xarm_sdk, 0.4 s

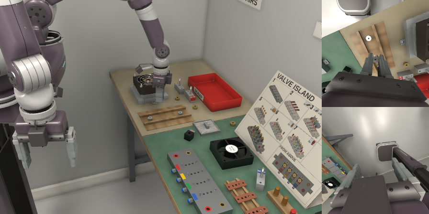R 218 -344 299, 0 0 -100, -100 -6 0, 94. L 476 259 101, 0 0 -100, 19 98 0, 19. Base. Camera 455 -880 799, 2 84 -55, 100 -1 2
right.set_servo_cartesian([218.2, -344.1, 299.3, -179.8, -0.1, -86.3])
right.set_gripper_position(850)
left.set_servo_cartesian([476.1, 259.5, 101.5, 179.8, -0.2, 169.1])
left.set_gripper_position(169)
base.move(0.0, 0.0, 0.0)

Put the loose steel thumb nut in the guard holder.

right.set_servo_cartesian([218.1, -344.1, 299.3, -179.8, -0.2, -86.3])
left.set_servo_cartesian([480.7, 251.8, 40.0, 179.6, 0.2, 117.1])
left.set_gripper_position(0)
base.move(0.0, 0.1, 0.0)
